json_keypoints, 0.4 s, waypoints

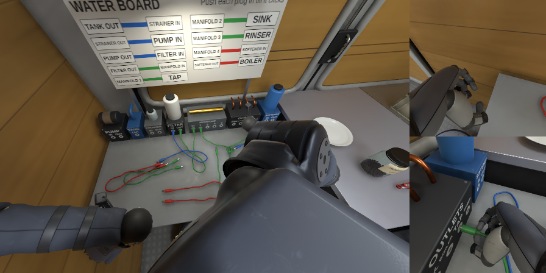R 243 -648 36, 45 -24 -86, -65 -75 -14, 1, tips 17 35 106, 18 58 109, 7 44 68, -9 40 60, -21 40 54. L 339 140 162, 50 0 -87, 0 -100 0, 14, tips 18 -26 106, 17 -67 107, 6 -44 75, -10 -40 66, -21 -39 60. Base. Head -49 54. Camera 97 -55 702, 38 -44 -81, -76 -65 0
{"right": {"points": [188.5, -619.7, 139.1, 249.8, -640.4, 37.6, 236.3, -655.9, 34.7], "thumb": [17.0, 35.0, 106.4], "index": [18.2, 57.9, 108.8], "middle": [6.6, 43.7, 67.5], "ring": [-9.5, 39.9, 59.9], "little": [-20.6, 40.2, 54.0]}, "left": {"points": [279.4, 140.6, 265.7, 339.3, 123.0, 161.8, 339.3, 157.1, 161.6], "thumb": [17.6, -26.4, 106.4], "index": [17.5, -67.1, 107.5], "middle": [6.2, -43.9, 74.6], "ring": [-9.8, -40.1, 66.2], "little": [-21.0, -39.1, 59.7]}, "base": [0.0, 0.0, 0.000], "head": [-0.860, 0.948]}

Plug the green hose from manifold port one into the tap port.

{"right": {"points": [205.6, -630.8, 140.9, 267.1, -651.9, 39.5, 254.1, -666.9, 36.7], "thumb": [20.7, 58.6, 91.6], "index": [23.5, 34.3, 92.1], "middle": [6.6, 43.7, 63.4], "ring": [-9.5, 40.9, 57.2], "little": [-20.7, 40.2, 51.8]}, "left": {"points": [280.5, 139.3, 265.7, 340.3, 121.7, 161.7, 340.3, 155.9, 161.6], "thumb": [17.6, -26.2, 106.4], "index": [17.0, -66.8, 107.9], "middle": [6.2, -44.0, 74.7], "ring": [-9.9, -40.4, 66.0], "little": [-21.6, -39.3, 59.7]}, "base": [-0.3, 0.0, -0.002]}
